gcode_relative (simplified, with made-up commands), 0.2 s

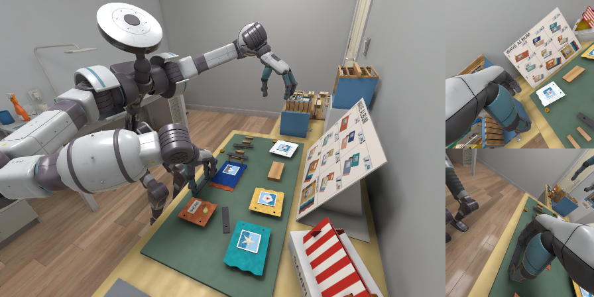R 628 -168 30, -1 -2 -100, -18 98 -2, 76, tips 22 9 153, 30 106 154, 6 107 154. L 700 276 230, 1 1 -100, -100 -4 -1, 77, tips 21 -9 153, 30 -106 154, 6 -106 155. Camera 1048 -542 506, -54 65 -53, 80 60 -7

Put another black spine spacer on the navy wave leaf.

T1 G91 G1 X-0.1 Y-0.8 Z-0.9
T1 M100 (index) 0.0 -0.9 0.5
T1 M100 (middle) 0.0 -1.0 -0.1
T2 G91 G1 X0.0 Y0.0 Z0.0 A0.0 B0.0 C0.0 S77.0
